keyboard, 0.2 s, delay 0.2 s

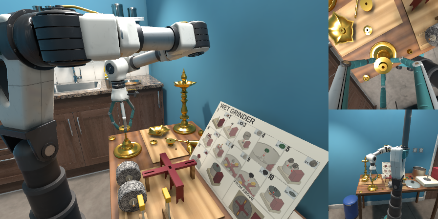R -214 377 785, 0 100 0, -65 0 -76, 49, tips 0 -32 199, 26 15 199, -27 16 199. Base. Camera 509, -2 35 94, 100 5 0

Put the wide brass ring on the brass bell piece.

> f6 s1 x15
